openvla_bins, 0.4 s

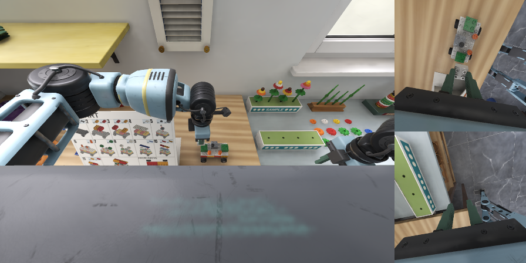R 438 124 457, -1 55 84, 1 84 -55, 30. L 14 28 531, 0 55 83, 5 83 -55, 25. Base. Head 0 57. Camera 623, 0 -55 -84

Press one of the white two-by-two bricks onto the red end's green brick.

128 128 128 128 128 128 70 141 140 150 129 132 135 22 128 128 128 128 128
